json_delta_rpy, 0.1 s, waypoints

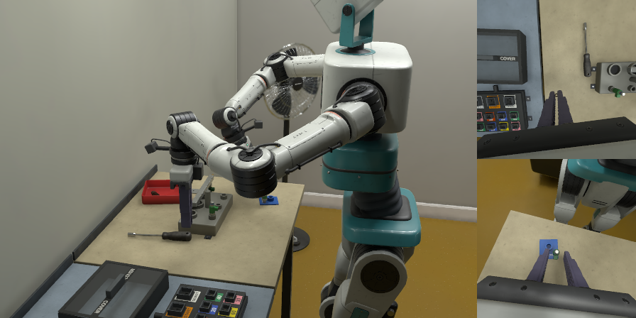R 330 -146 827, -45 1 -89, -6 100 4, 37. L 465 244 903, 0 0 -100, 8 -100 0, 7. Base. Camera 91 1486 1588, 17 -91 -37, -98 -19 0

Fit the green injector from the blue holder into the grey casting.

{"right": {"position": {"x": -5.2, "y": -0.3, "z": -10.2}, "rotation": {"roll": 0.0, "pitch": -0.1, "yaw": -0.1}}, "left": {"position": {"x": -0.1, "y": -1.1, "z": -0.1}, "grip": 0.00}}
